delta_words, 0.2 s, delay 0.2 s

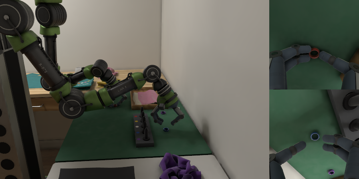R 130 477 894, 0 100 0, -94 -1 34, 34, tips 0 -26 129, 12 25 130, -12 25 131. L -122 508 1178, 0 100 0, 98 0 20, 17, tips 0 19 129, 12 -15 130, -12 -15 130. Base. Camera 509, -1 33 94, 100 2 0

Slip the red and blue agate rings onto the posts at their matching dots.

R open 1t500500500i500500500m500500500 L up 15 near 1 tipaway 0 close 15t500497499i500502499m500502499 B500500500
